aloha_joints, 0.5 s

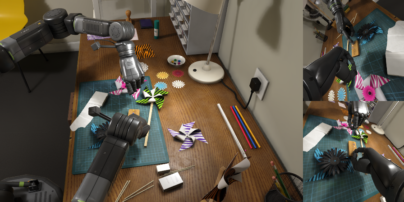R joints 104 41 -77 99 -84 61 -171, 563 -56 770, -20 17 -97, 62 79 1, 0, tips 33 78 94, 29 110 121, 5 40 64, -10 37 59, -22 38 55. L joints 119 41 -89 84 118 -69 -45, 603 131 804, 4 3 -100, -9 100 3, 0, tips 18 -39 106, 19 -53 107, 6 -44 65, -10 -41 58, -21 -41 53. Torso joints 78. Camera 520 -628 1454, 16 72 -68, 98 -22 0
[2.077, 0.711, -1.556, 1.465, 2.059, -1.208, -0.779, 0.00, 0.018, -0.039, 0.106, 0.019, -0.053, 0.107, 0.006, -0.044, 0.065, -0.010, -0.041, 0.058, -0.021, -0.041, 0.053, 1.822, 0.711, -1.338, 1.732, -1.461, 1.058, -2.983, 0.00, 0.033, 0.078, 0.094, 0.029, 0.110, 0.121, 0.005, 0.040, 0.064, -0.010, 0.037, 0.059, -0.022, 0.038, 0.055, 0.078]

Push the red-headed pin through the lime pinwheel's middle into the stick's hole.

[2.225, 0.748, -1.714, 1.725, 1.700, -1.005, -0.221, 0.00, 0.018, -0.042, 0.104, 0.020, -0.049, 0.106, 0.006, -0.044, 0.065, -0.010, -0.041, 0.058, -0.021, -0.041, 0.053, 1.826, 0.706, -1.343, 1.729, -1.462, 1.070, -2.980, 0.00, 0.033, 0.078, 0.094, 0.028, 0.106, 0.123, 0.006, 0.041, 0.064, -0.010, 0.038, 0.059, -0.022, 0.038, 0.054, 0.077]
